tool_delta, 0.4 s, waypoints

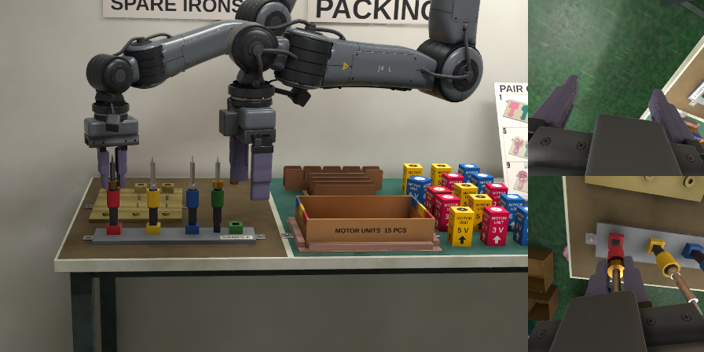R -284 409 1401, 0 100 -1, 91 0 41, 21. L -14 322 1113, 0 100 0, -33 0 94, 94. Base. Camera 528, 1 27 96, 100 -3 0

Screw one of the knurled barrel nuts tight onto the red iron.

R500500500501500561494 L500500500 B500500500
